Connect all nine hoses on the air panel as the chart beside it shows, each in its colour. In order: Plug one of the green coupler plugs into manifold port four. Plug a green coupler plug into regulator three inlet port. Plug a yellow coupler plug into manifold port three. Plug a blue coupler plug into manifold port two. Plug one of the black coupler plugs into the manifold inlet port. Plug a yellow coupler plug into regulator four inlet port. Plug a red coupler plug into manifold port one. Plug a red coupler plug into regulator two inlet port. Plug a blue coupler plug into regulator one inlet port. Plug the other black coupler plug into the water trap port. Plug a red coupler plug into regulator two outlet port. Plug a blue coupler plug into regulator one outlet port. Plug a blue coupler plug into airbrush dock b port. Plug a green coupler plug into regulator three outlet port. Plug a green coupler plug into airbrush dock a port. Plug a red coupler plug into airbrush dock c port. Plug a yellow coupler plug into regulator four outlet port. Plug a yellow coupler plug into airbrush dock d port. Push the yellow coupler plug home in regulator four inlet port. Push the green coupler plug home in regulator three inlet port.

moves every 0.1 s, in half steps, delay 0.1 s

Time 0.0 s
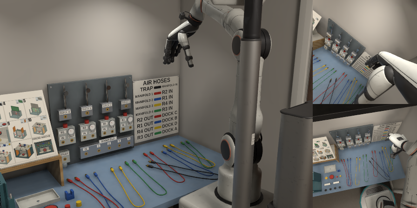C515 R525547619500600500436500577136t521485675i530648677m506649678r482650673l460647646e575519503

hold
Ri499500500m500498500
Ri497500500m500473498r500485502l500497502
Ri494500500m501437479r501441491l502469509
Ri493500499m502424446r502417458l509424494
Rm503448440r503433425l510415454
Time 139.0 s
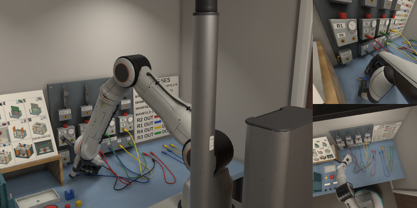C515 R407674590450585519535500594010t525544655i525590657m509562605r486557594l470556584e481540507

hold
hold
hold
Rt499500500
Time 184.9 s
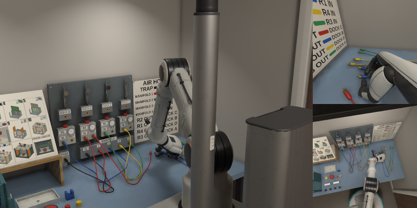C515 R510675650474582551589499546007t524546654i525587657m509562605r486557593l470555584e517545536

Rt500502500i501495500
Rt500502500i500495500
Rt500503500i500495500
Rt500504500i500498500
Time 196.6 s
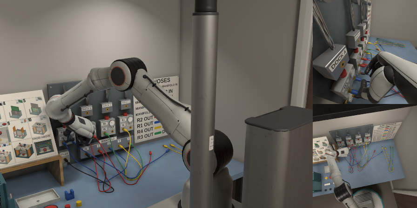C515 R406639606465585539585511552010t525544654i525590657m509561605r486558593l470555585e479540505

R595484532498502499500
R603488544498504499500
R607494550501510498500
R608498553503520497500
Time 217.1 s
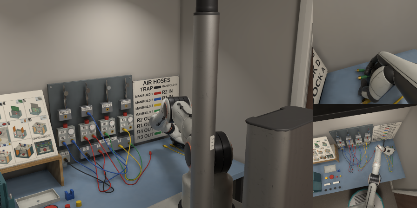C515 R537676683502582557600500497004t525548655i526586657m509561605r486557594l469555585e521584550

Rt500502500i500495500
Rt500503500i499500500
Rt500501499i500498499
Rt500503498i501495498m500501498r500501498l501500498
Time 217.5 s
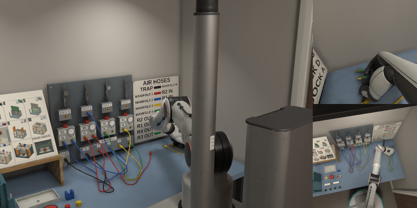C515 R537676683502582557600500497000t525550655i525583657m509561605r486557594l469555585e521584550

Rm500500496r500501496l501501497
Rm500500496l501501496
R499502497m500500497r500500497
Rt500503499i500497499l500500498
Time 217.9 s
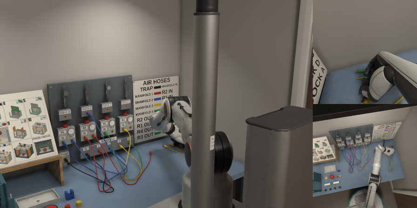C515 R538676683502582557600500497000t525551654i526580656m509562601r486558590l470556581e521584550

Rt500504499i500496498m500500498r500501498l500500498
Ri500495498m500500498r500501497
Rt500505498i501495498m500500497l500501498
Rt500506498i501494498r500501498
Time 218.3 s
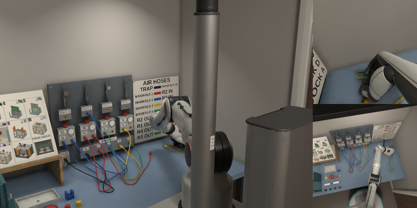C515 R538676683502582557600500497000t525551654i526579656m509562598r486558587l470557579e521584550

Rt500507497m500501497r500501498l500501498
Rt501507497i501493497r500501498
R501498498500500500500t501508497m500501498r499500498l501500498
Rt501509496i502492496m500500498r499500498
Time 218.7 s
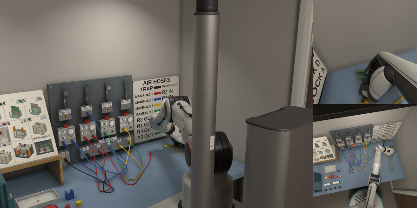C515 R538676683502582557600500497000t525551654i526579656m509563595r486559585l469558577e521584550

hold
Rt501510496i502490496m500500498r500501498l500501498
Ri501490495r500501498
Rt500508496i501493496m500500501r500501500l500500501
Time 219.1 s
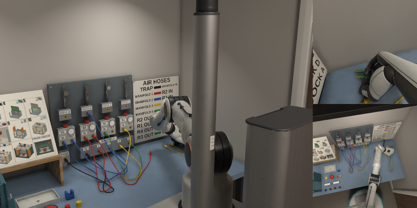C515 R538676683502582557600500497000t525552655i527579657m509563593r486559583l469558575e521584550

R499498497t500502498i500500498m500500503r500497504l501497504
Rt499498500i499505500m500499511r500498510l502496506
Rt499496500i499506500l501498507
Ri499506501m500500507r500500506l500500506
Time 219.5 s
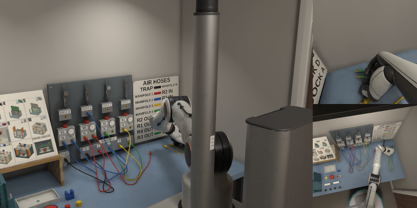C515 R537676683502582557600500497000t525551654i526582656m509562600r486557589l470555580e521584550

Rm500500503r500500503l500501506
Rm500500502
hold
hold
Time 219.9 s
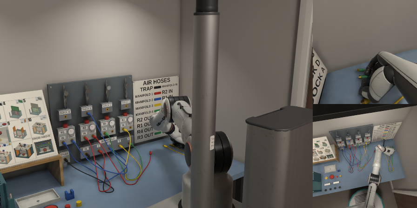C515 R537676683502582557600500497005t524548654i525586657m509562605r486557594l470555586e521584550

Rt500501500
R500500500502500501500
R498502504l501500500
R498502505i500499500l501500499
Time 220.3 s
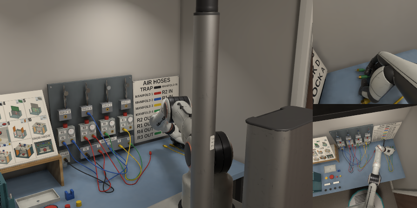C515 R538676683502582557600500497004t524548654i525586657m509562605r486557594l470556587e521585550

R498502505
hold
Ri500499500l500500499
R497500501504500502500
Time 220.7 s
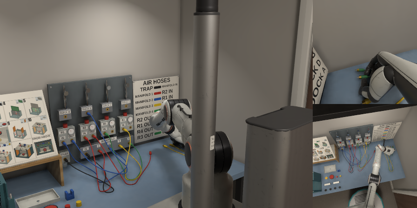C515 R537676684502583556600500497004t524549654i525586657m509562605r486557594l470556586e521587550

Ri500499500l500500498
hold
Ri500499500
hold
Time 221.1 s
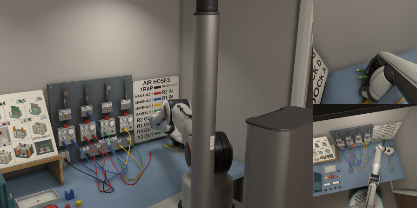C515 R537676685502582557600500497004t524549654i525585657m509562605r486557594l470556584e521587551

Ri500498500
Rt500504500i500495500
Ri501495500l500500501
Rt500504500i501494500
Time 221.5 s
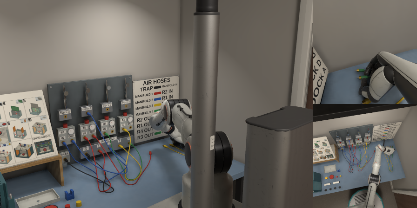C515 R537676685502582557600500497000t524550654i525583657m509562605r486557594l470556584e521587551

Rt500502499i500496498l501500500
Rt501507497i501492496m500500496r500500496l501500497
R500502500t501512494i502488493m500499495l501500496
Rm500500495r500500496
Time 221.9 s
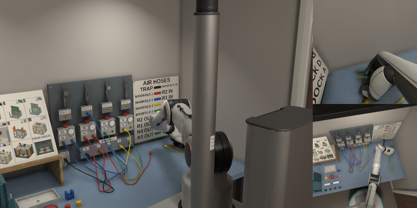C515 R537676685502582557600500497000t524552655i526579656m509562603r486557591l470556583e521587551

R499502497m500500495r500500496l501501496
Rt501512495m500500496r500500496
Rm500500496r500501496l501501497
Ri502489495m500500496r500501496l500501497
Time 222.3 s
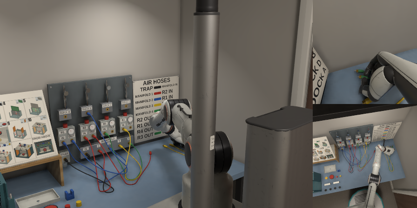C515 R537676685501582557600500497000t525552654i526579656m510562597r486557587l470557579e521587551

Rm500500496r500501496l500501497
Rm500500496r499501496l500501497
hold
R501498498m500502498r499502498l500501498
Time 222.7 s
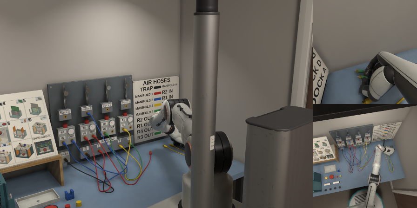C515 R537676685501582557600500497000t525552655i526579656m510562591r486558582l470558574e521587551

R499494497
R497488497
R496476494t501513494i502488494m500501499r500502498l500500499
R495462491
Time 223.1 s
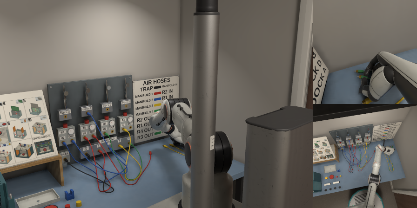C515 R537675685501582557600500497000t525552655i526579656m510563590r486560580l469559573e521584550

R490450482500498500500
R487444475500496500500
R481438463498494499500
R477436453498494499500
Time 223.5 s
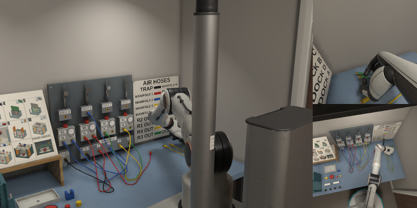C515 R535666682500581558600500499000t525552655i526579657m510564589r486561579l469559572e520573548

R472428441498492499500
R466426430497490501500
R461430421497488501500
R457436415496486500500
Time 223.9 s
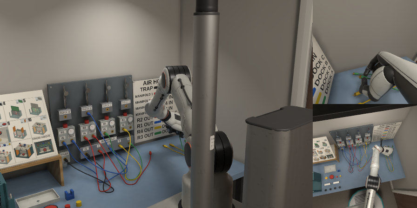C515 R527649668496582558600500507000t525552655i526579657m510564589r486561579l469559572e519544535

R452444408496484500500
R449450405496482498500
R446462406496484498500
R441468403496482500500
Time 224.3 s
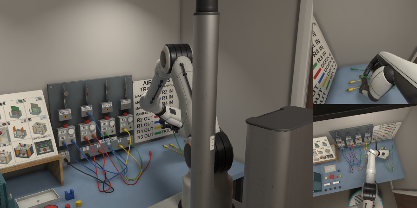C515 R517638650490582556598500517000t525552655i526579657m510564589r486561579l469559572e518530523

R441474403496482500500
R440476400496482500500
R441478403496482500500
R441478403496482500500
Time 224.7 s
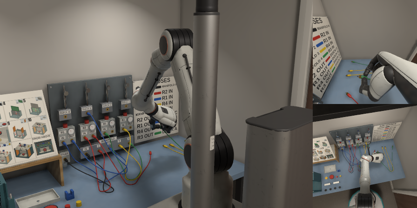C515 R501631626482583553595500532000t525552655i526579657m510564589r486561579l469559572e518516502

R440478405496482498500
R439478402496482498500
R439480402497482501500
R441478403497482501500
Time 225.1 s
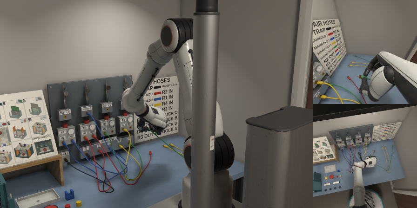C515 R489627608478584550591499542000t525552655i526579657m510564589r486561579l469559572e519511491

R441478403496484500500
R441480408496486500500
R445482414496488500500
R451482423496490500500
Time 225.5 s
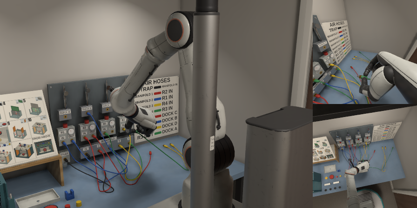C515 R474622585472584546585499553000t524552655i526579657m510564589r486561579l469559572e524506476

R457484435497492501500
R463488442497492501500
R469490451
R474490460
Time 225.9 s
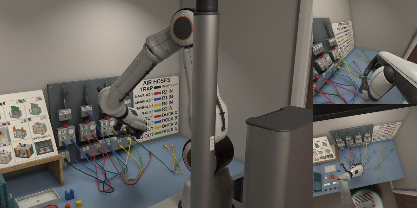C515 R465619571470584544582499558000t524552655i526579657m510564589r486561579l469559572e527505471

R480492471
R487494481
R492498490
R497498497
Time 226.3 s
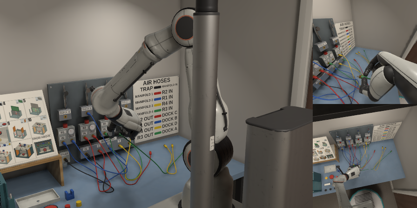C515 R461617565470585544582499558000t524552655i526579657m510564589r486561579l469559572e527505470

hold
hold
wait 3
R504500502
hold
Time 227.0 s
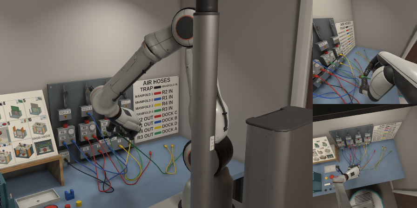C515 R460617565469585543581500558000t524552655i526579657m510564589r486561579l469559572e527505470

hold
hold
hold
R502502510
R503506519
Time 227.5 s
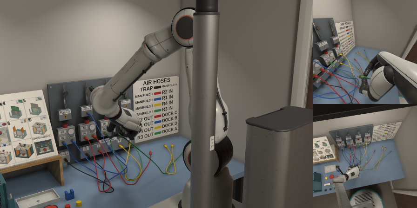C515 R461618565469585543581500558000t525552655i526579657m510564589r486561579l469559572e527505470

R502508529
R502510538
R503516552
R503520563499500502500
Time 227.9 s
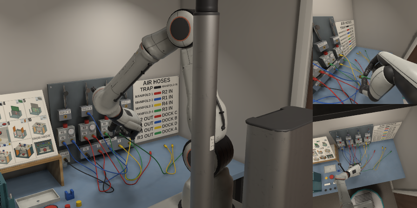C515 R461621574469585543581500558000t525552655i526579657m510564589r486561579l469559572e522506475

R501522575498500504500
R499522585
R497528599498500504500
R495532608498500505500
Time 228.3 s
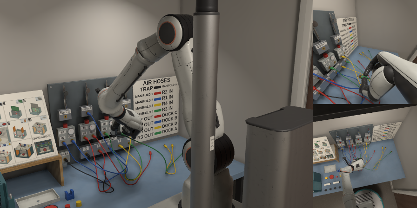C515 R460627593467585541581504558000t525552655i526579657m510564589r486561579l469559572e515510486

R496534612499500508500
R495534609499502508500
R491532599
R483532587500500504500
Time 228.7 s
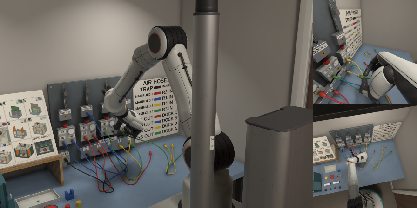C515 R459635617464585538581509558000t525552655i526579657m510564589r486561579l469559572e508519503

R474528572
R469524559
R468518547
R473512536
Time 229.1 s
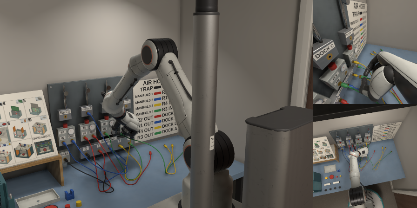C515 R453641631463585537581510558000t525552655i526579657m510564589r486561579l469559572e502529513

R480506526
R485502518501500503500
R492498507
hold
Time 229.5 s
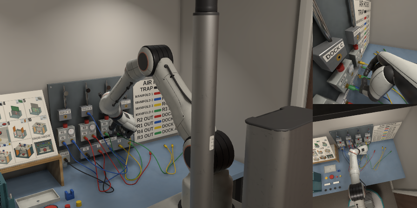C515 R449643636462585538581511558000t525552655i526579657m510564589r486561579l469559572e500532516

R501498498
hold
hold
hold
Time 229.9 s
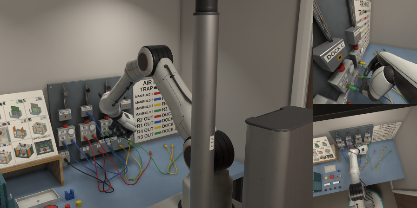C515 R449643636462584538581511558000t525552655i526579657m510564589r486561579l469559572e500532516

hold
hold
R498498505500502500500
R493498510500506500500
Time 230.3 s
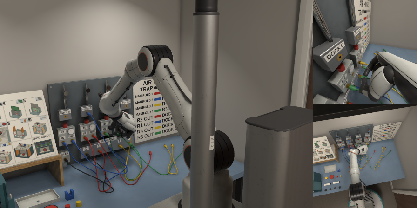C515 R449643636462584538581511557000t525552655i526579657m510564589r486561579l469559572e500533517

R491496511500506500500
R491496511500506500500
R494498508499506497500
R495496506500506500500
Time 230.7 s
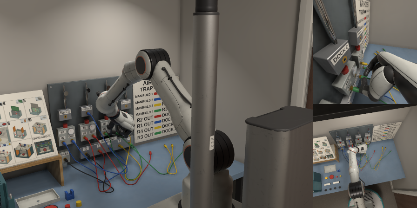C515 R447643639465585539584510553000t525552655i526579657m510564589r486561579l469559572e497536519

R496496505
R498498504
R498498504
R498496505500500500500
